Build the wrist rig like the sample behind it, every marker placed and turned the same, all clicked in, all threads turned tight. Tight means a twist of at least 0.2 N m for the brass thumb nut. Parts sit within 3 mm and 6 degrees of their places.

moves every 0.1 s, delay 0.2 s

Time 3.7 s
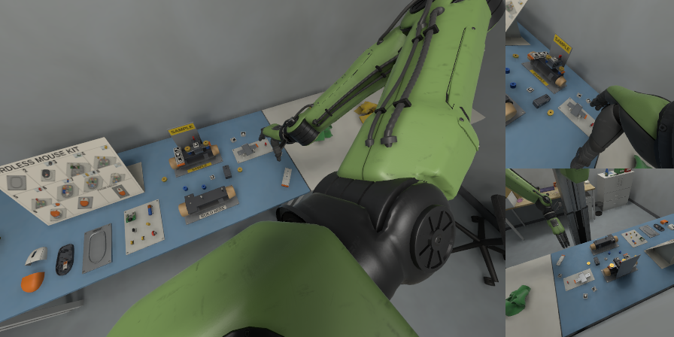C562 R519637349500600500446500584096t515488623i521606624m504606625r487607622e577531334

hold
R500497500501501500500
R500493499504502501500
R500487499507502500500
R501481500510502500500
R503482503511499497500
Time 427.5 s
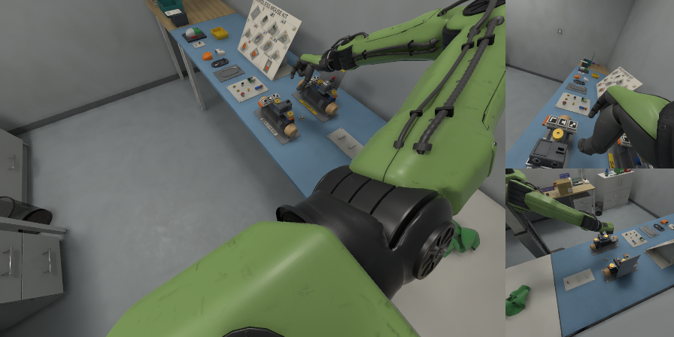C562 R547606412463592510470478593026t515518624i515574625m506544574r490540566e591533324

R523498510502515512500t500503500i500499500m500500501r500500501
R523506506501516511500t500496501i499509502r500500501
R522515503501517510500
R522522501501517509500
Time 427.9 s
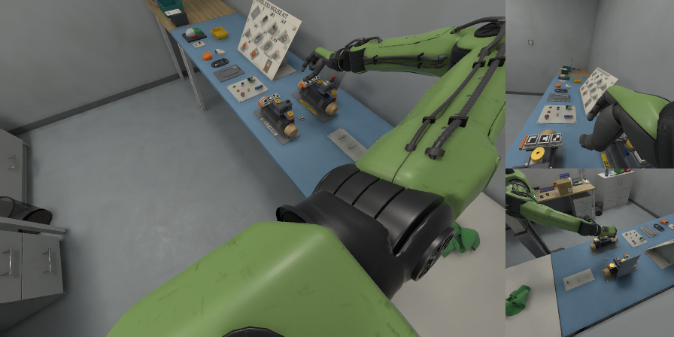C562 R555604417452585520492473596017t515523624i515568625m506543574r490540566e596539321

R520526498500517509500i500501500
R519528495500518509500
R518529493499518508500
R516531492499518508500
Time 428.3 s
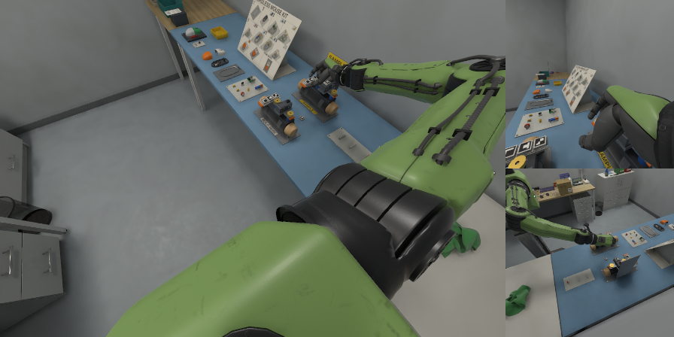C562 R564613417447578533520473594021t515521624i515572625m506544575r490540566e601550315

R514531491498517508500
R512533489498517509500
R509533487497517509500
R506534485497517508500
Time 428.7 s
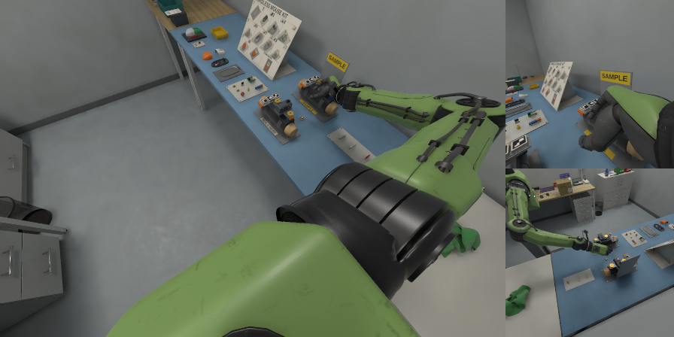C562 R571626414448573545546479586022t515521624i515572625m506544575r490540566e604564309

R504533484496516507500
R502531485496515507500
R500525487497512506500
R499520489497509505500
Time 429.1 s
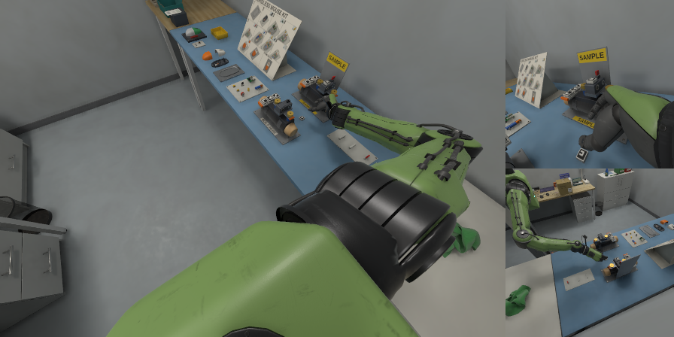C562 R573640409452569553567490574022t515521624i515572625m506544575r490540566e604578302

R498515490497507503500
R498511492498505502500
R498508495499504502500
R499507496499503502500
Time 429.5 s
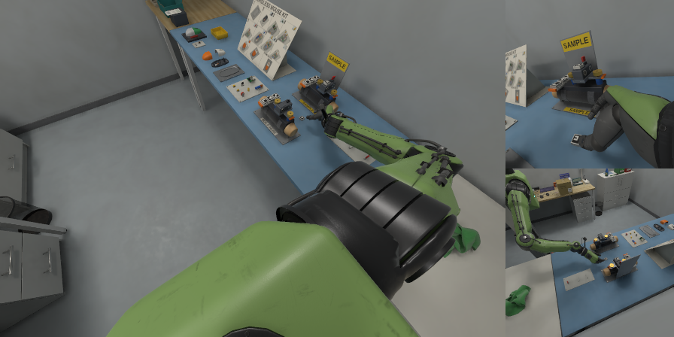C562 R573648404454569557576497564022t515521624i515572625m506544575r490540566e602587298

hold
hold
R500500499
hold
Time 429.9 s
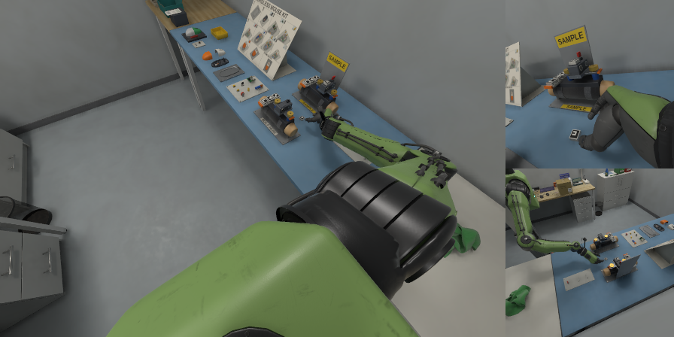C562 R573650403455568558579500562022t515521624i515572625m506544575r490540566e601590297

R500500500
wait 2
R499503503
R498507507501500500500
R495512512
R491515515501500501500
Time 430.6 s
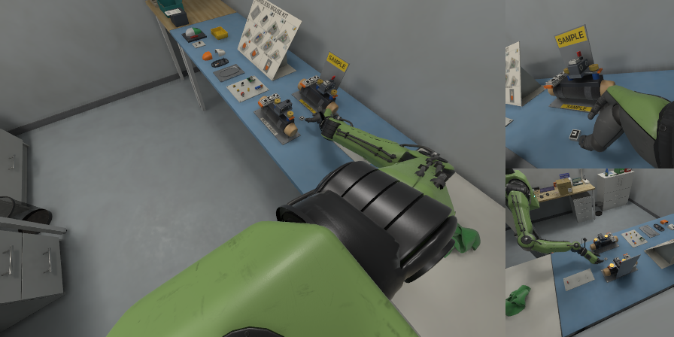C562 R573651404455568558579500562022t515521624i515572625m506544575r490540566e600591297

R489515514501500501500
R489513512
R492509509
R494507507
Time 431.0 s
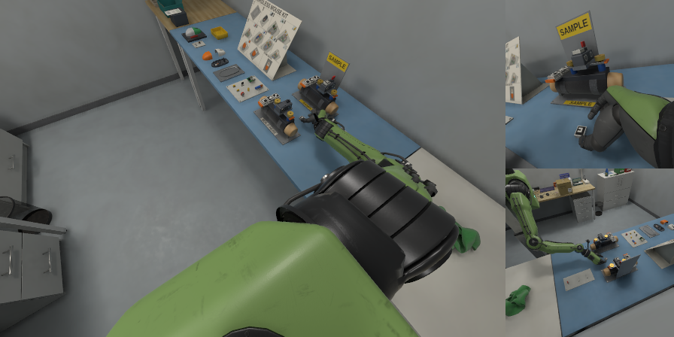C562 R569657410454567559578499562022t515521624i515572625m506544575r490540566e590603299

R495505506
R496504504
R498502502
Rt499500500
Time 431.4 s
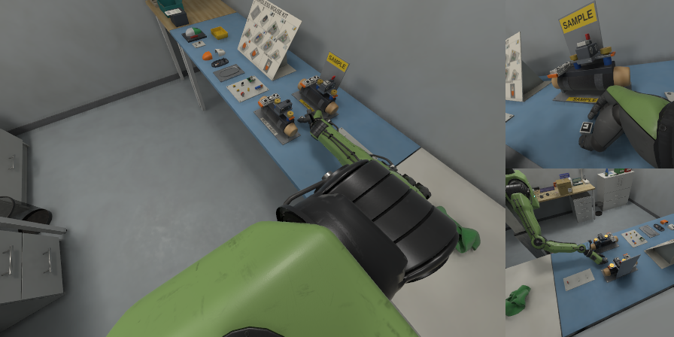C562 R566660412454567559578499562022t515521624i515572625m506544575r490540566e586606300

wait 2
Rt498499500
Ri499500500
Rt497499500
hold
Rt498504500i500496500
Rt499512500i501488500
Rt500507499i501493499m500500499r500500499
Rt500514496i502487496m500500497r500500497
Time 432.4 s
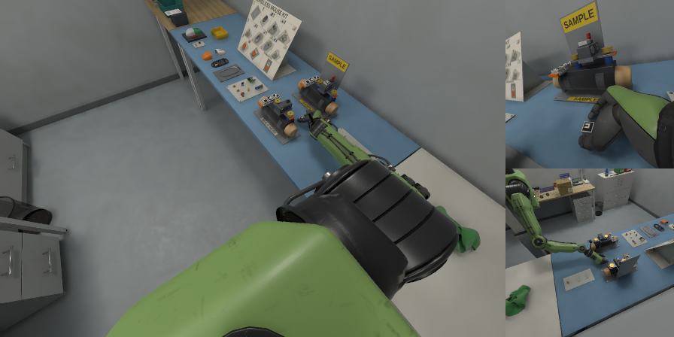C562 R566660413454567559578499562019t516523624i515570626m506544575r490540566e585607301

Rt500519494i502482494
Rt499512497i501489497m500500497r500500497
R500499500t498506499i500494499m500500497r500500497
R500493500t499508498i501492498m500500497
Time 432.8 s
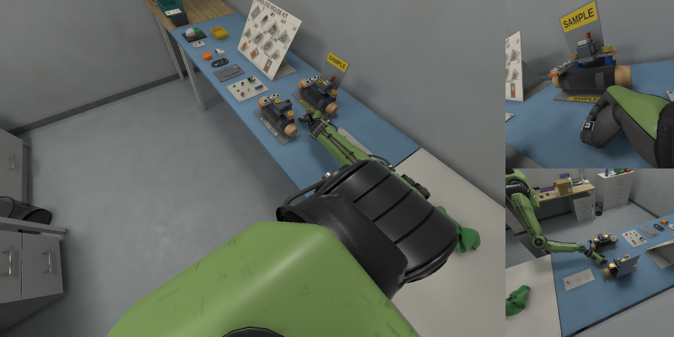C562 R566660412454567559578499562007t517531624i516562624m506544572r490540563e585607300

R500484501501500500500t500506499i501494499m500500497r500500497
R499471501502501500500m500500497
R496462501503502499500m500500497r500501497
R490455502503503499500t501508498i501492498m500500497
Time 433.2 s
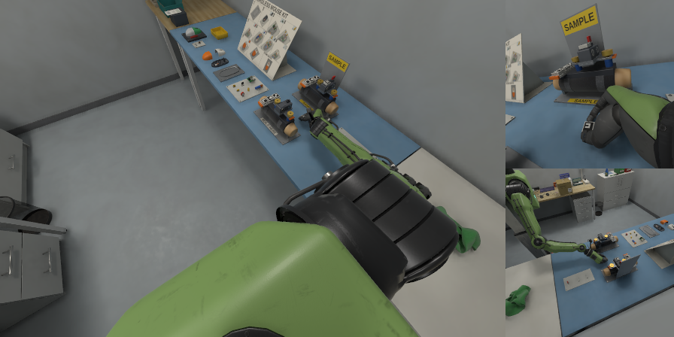C562 R566656413455566560579499562008t515530624i516563625m506544568r490540560e588604300

R483451503504504499500
R478450502504505499500m500501498r500501499
R476450501504505498500
R477450497503505498500
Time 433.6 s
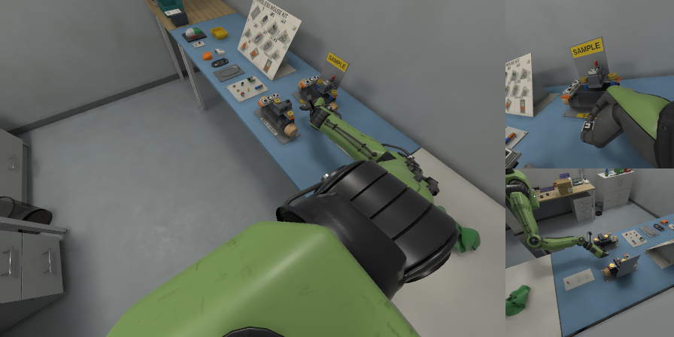C562 R562637414459564565582494557008t516530624i516563625m507544565r490541557e593596303

R479451494503505499500m500500499r500501499
R483457492503505499500t501509498i501491498
R487466491502504499500t501511497i501489497
R491475492502503500500t502513497i502488496
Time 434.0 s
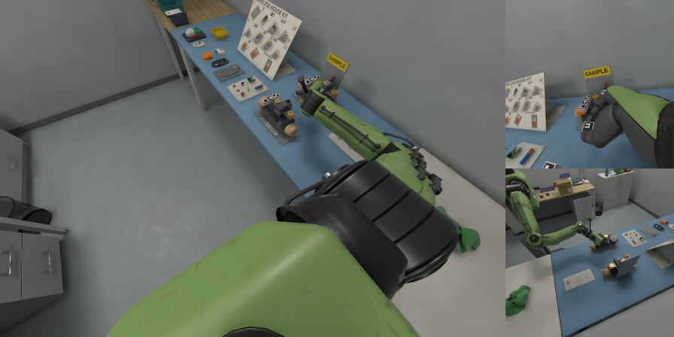C562 R554618413465562570585490551008t516530624i516563625m507545564r490542557e593594306

R494481494502502500500t501508498i501492497
R497489497i501492498
hold
Ri501492498
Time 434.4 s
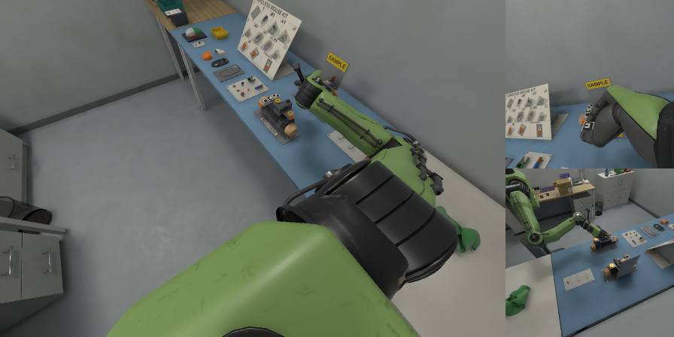C562 R550607410469560574588488547008t516531624i515563625m507545563r490543556e592592309

hold
R499501499
R496502497499500501500
R492504494499499501500
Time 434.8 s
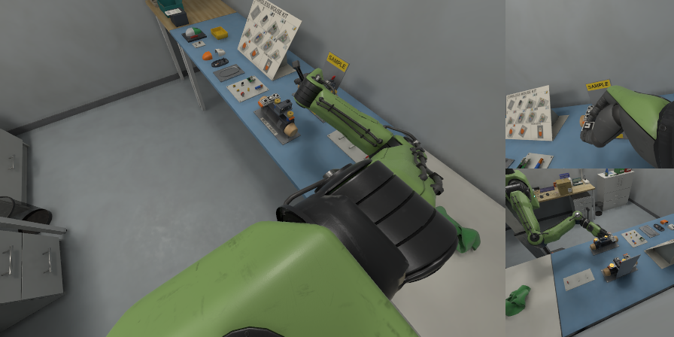C562 R549606409469560574588488546008t516531624i515563625m507545563r490543556e592592309

R487505491498498501500
R483506487496498501500
R479507483495498501500
R476507481495498501500
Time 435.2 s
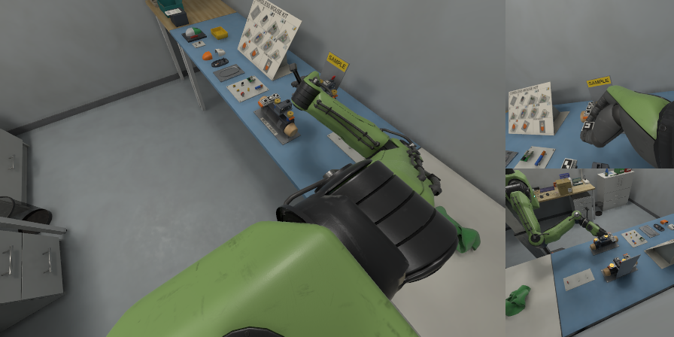C562 R545608406467561572587490548008t516531624i515563625m507545563r490543556e591594308

R478505483496497502500
R482504486496498501500
R487503489497498501500
R489502492498498501500
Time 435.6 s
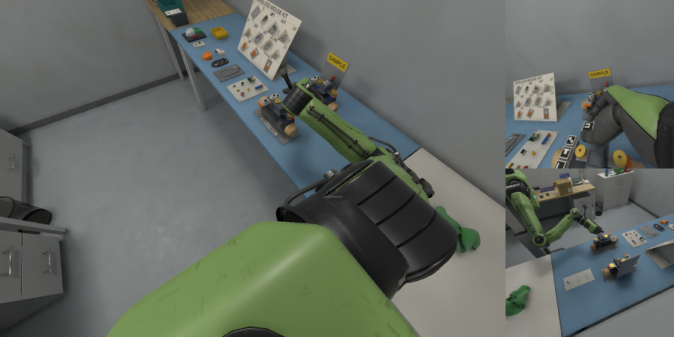C562 R536610399464565567586495551008t516531624i515563625m507545563r490543556e585602307

R494501495
hold
hold
hold
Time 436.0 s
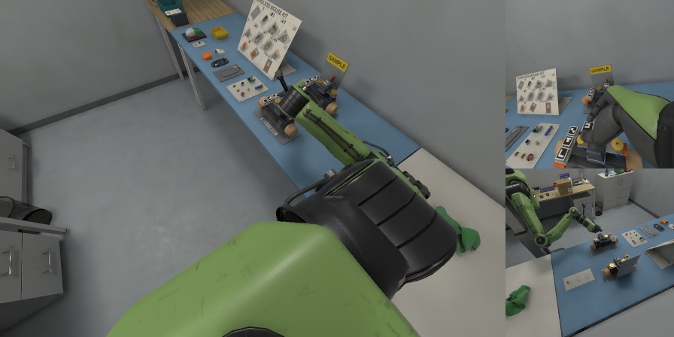C562 R533611396462566565585497553008t516531624i515563625m507545563r490543556e584604306

R500502501
R499509500e499509500
R499517500e499518500
R500521500e499523501
R500517500e499519501
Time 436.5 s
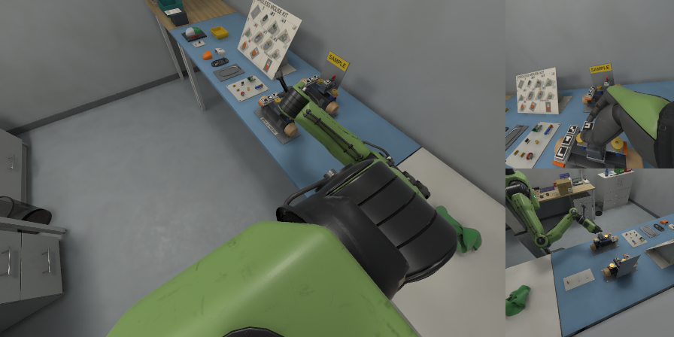C562 R533612396462566565585497553008t516531624i515563625m507545563r490543556e584603306

R500510500e499511501
R499503500500500500500
hold
hold
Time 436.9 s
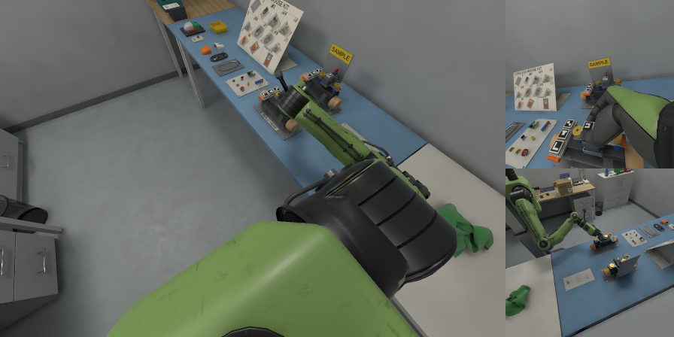C562 R533611396462566565585497553008t516531624i515563625m507545563r490543556e583604306

Rt499507498
hold
hold
hold
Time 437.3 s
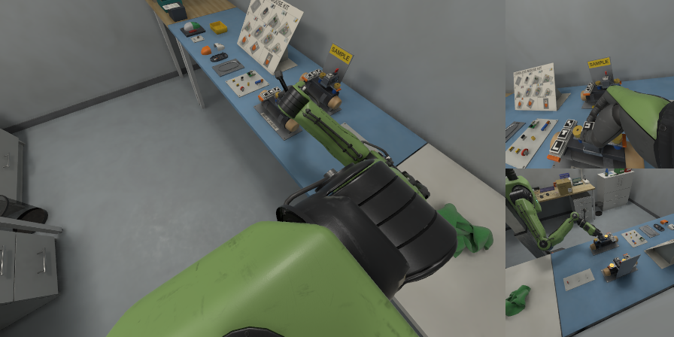C562 R533611396462566565585497553008t516530624i515563625m507545563r490543556e583604306

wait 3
R500499499
hold
Rt501508498
hold
hold
R499501498499501501500
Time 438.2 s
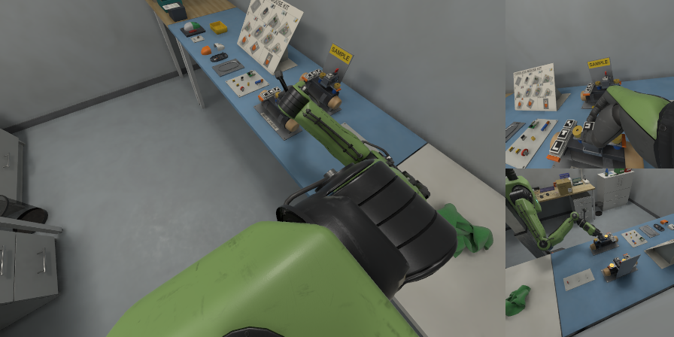C562 R533611396462566565585497553008t515530624i515563625m507545563r490543556e583604306

R499502497499502501500
R499503498499502501500
R499503498499501501500
R499503499
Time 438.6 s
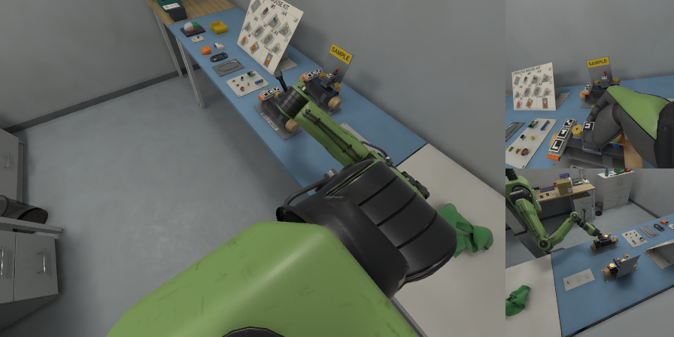C562 R533611396462566565586498552008t515530624i515563625m507545563r490543556e583605306

R500503499
R500502500
hold
hold
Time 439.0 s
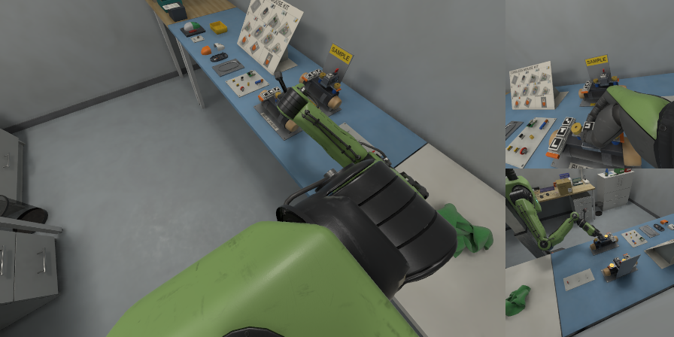C562 R533613395462566564586499551008t515530624i515563625m507545563r490543556e582605306

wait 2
R500500501
R500501502500499500500
hold
R500500501500499499500t502508498
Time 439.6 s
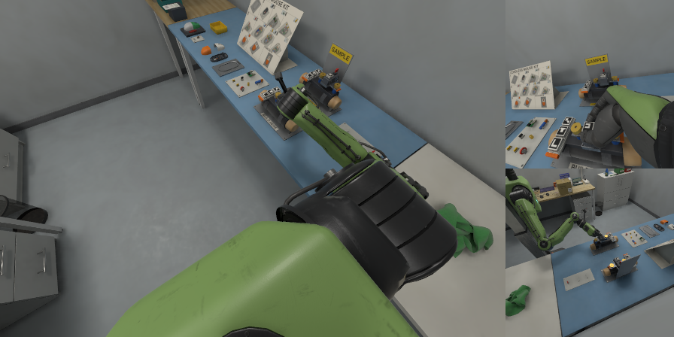C562 R533613395462566564586499551008t515530624i515563625m507545563r490543556e582605306

hold
hold
hold
hold
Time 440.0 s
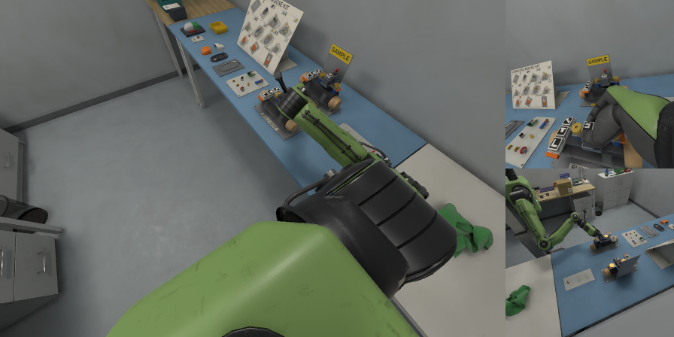C562 R533613396462567564585498552008t516530624i515563625m507545563r490543556e582605306

hold
R500501500501498500500
R500502500501497499500
R500502500
R500502500
R500503500
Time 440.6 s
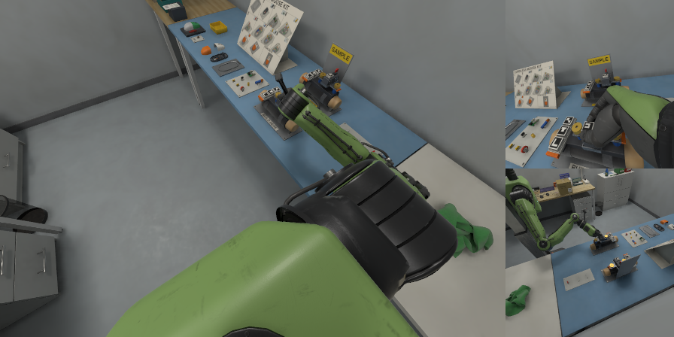C562 R533614396461566564584497554008t517530624i515563625m507545563r490543556e584605305

R500503500
hold
hold
hold
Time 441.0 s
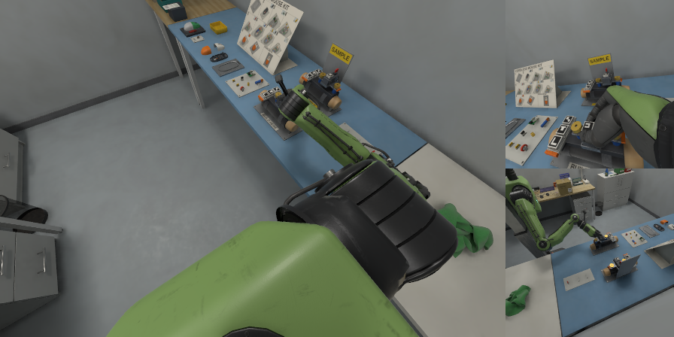C562 R533614396461566564584497554008t517530624i515563625m507545563r490543556e584605305

Rt500510498i502490497
Rt500511497i502488496
Rt500513496i502487496
Rt500515495i502485495
Rt500517494i503483494
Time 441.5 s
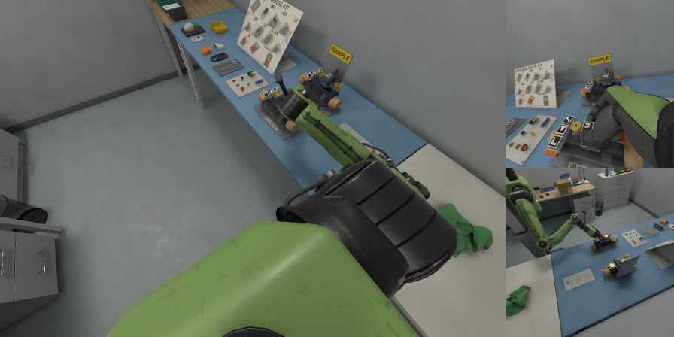C562 R533614396461566564584497554008t517531624i516563625m507545563r490543556e584605305

Rt501521493i504479492
Rt502532486i506469485
R500500500t501523492i503477491
Rt500507498i500492498
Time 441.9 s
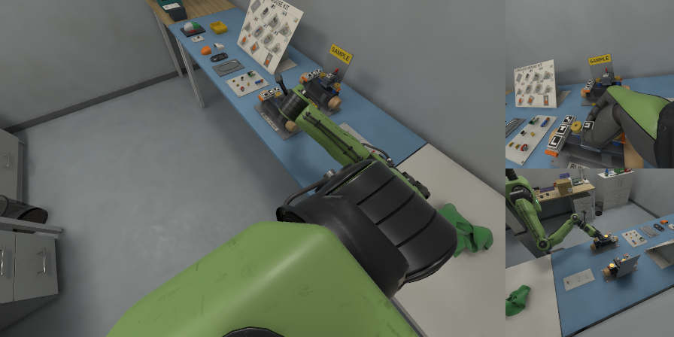C562 R533615396461567564584497554007t517531624i516562625m507545563r490543556e584605305

Rt500499500i500501500
Rt500498500i500502500
Rt500497500i500503500
Rt500497500i500503500
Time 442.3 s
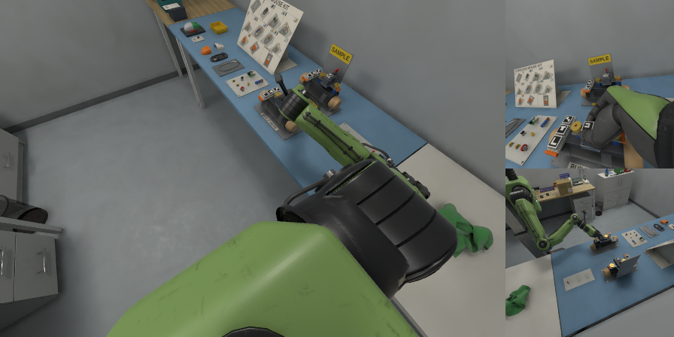C562 R533614396461566564584497554009t517530624i516564625m507545563r490543556e584605305

Rt500497500
Ri500502500m500499503r500499503
R499499500i500502500
R500494500i500502500
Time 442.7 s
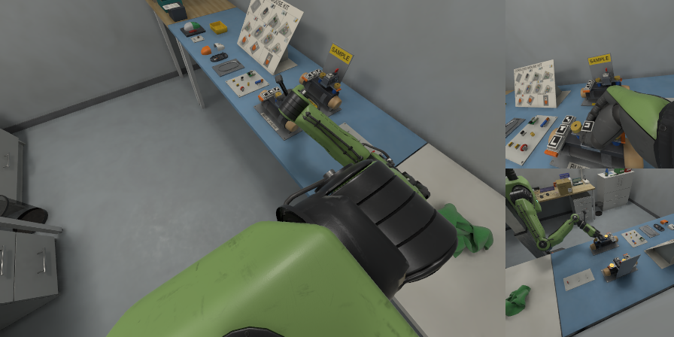C562 R533615396461567564584497554013t517527624i516566625m507545563r490543556e584605305

R500487500502501499500
R502479501503501498500m500500501
R504473503503501496500t498503500i499497500m500500509r500498507
R509468506504501493500i499496500
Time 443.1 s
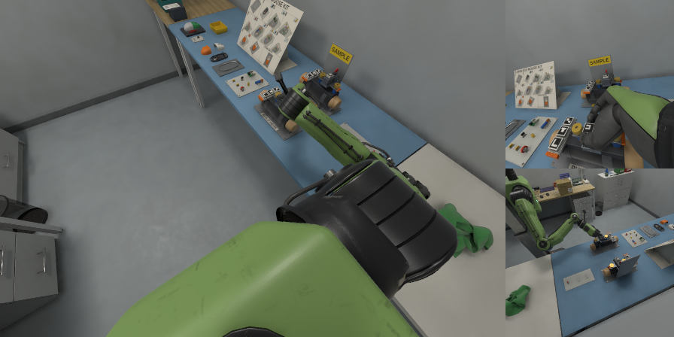C562 R533612396462566564584496554015t517526624i516568625m507544566r490542559e584604305

R513466509505500491500t499500500i499500500
R513470509505499490500t500509498i501491498m499500500r500500501
R512476508504499491500t500501500i500498500m499500500r500500501
R509483506503499494500t500507498i501492498m500500499r500500499
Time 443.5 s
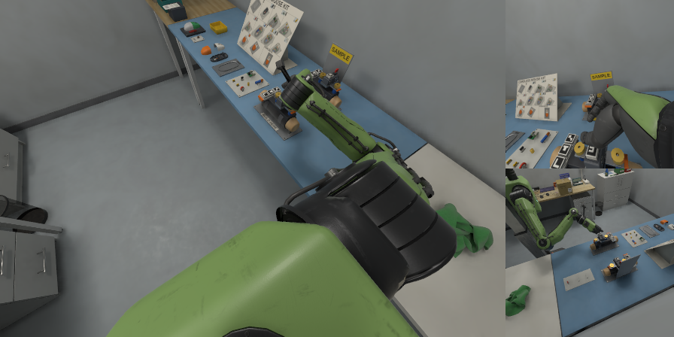C562 R537598399469565569584484552012t515528624i515566625m507544574r490540566e587596311

R507487504503499495500t500497501i500503501m500500501r500500501
R504492502
Ri499504501r500500501
hold
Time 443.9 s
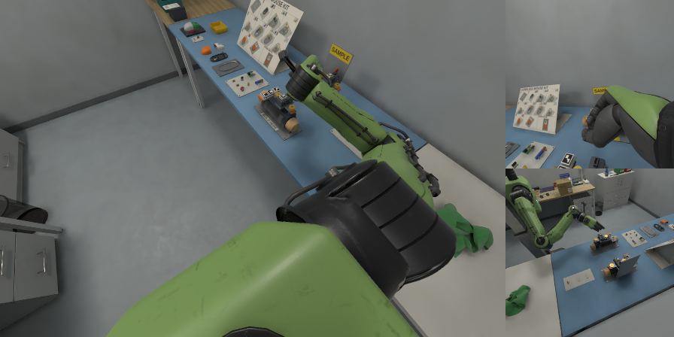C562 R540592401474565571581475553003t515533623i516560624m506543574r490540566e589592312

hold
R500498499
R500492499e500492500
R500484500e500483500
R500476500e500477500
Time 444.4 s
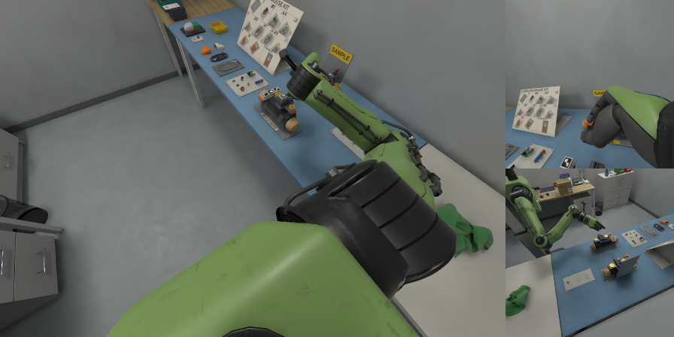C562 R541591401475565572581473552009t515530624i515564625m506543575r490540567e589591312

R500472499e499476501
R500471499e499476502
R501474500e500477501
R501476500e500477500
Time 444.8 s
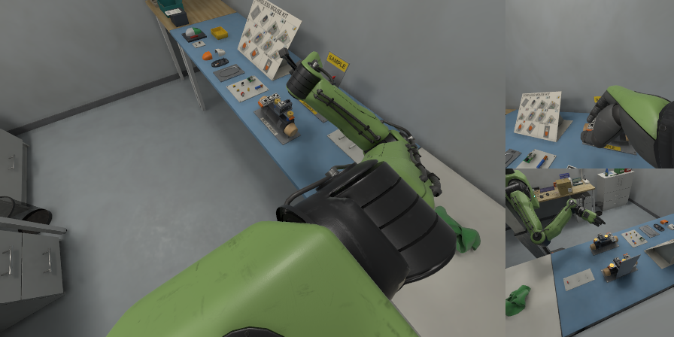C562 R541590401475565572581473552009t515530624i515564625m506543575r490540567e589591313

R501477500e500477500
R500481499e501477499
R500488500e502483498
hold
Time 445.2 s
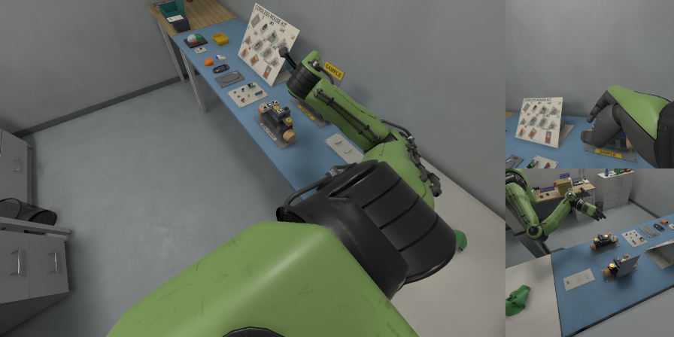C562 R541590402475565572581473552009t515530624i515564625m506543575r490540567e589592313

hold
R500500500
hold
hold
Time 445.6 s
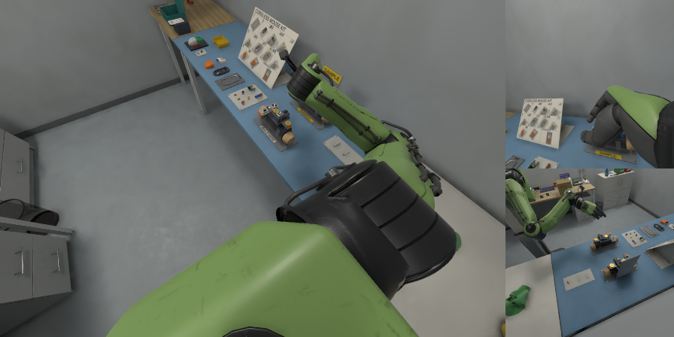C562 R541591401474565572581474553009t515530624i515564625m506543575r490540567e590591312

R501505503500498498500
R503512508499496496500
R506521513498494494500
R509527515498491492500
R512534516497488489500
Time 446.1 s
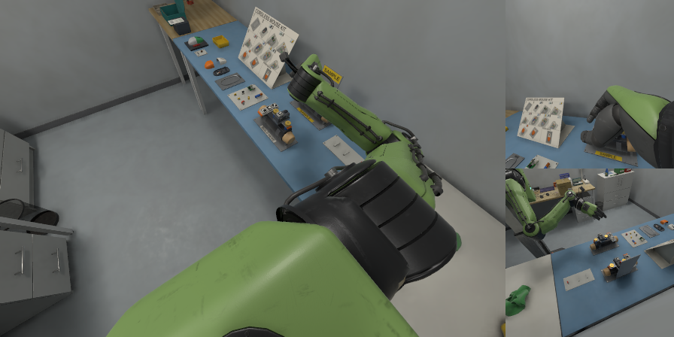C562 R542595404474566570578471556009t515530624i515564625m506543575r490540567e591591311

R515539515497487488500
R518542512497486489500
R520542509496485489500
R523541505496485489500
